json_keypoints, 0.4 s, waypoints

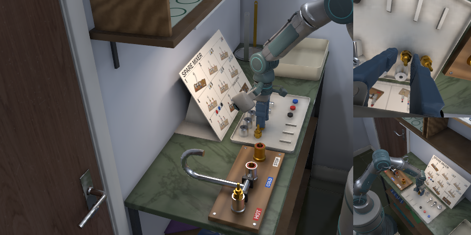R 530 73 39, -4 6 -100, -50 86 7, 35. Base. Camera -363 1015 924, 70 -45 -55, -58 -81 -8
{"arm": {"points": [534.3, 66.1, 158.8, 543.4, 49.4, 37.2, 515.8, 96.5, 41.0]}, "base": [0.0, 0.0, 0.000]}

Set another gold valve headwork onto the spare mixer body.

{"arm": {"points": [534.7, 64.2, 146.3, 543.9, 47.6, 24.7, 516.4, 94.6, 28.5]}, "base": [0.4, -0.4, 0.000]}
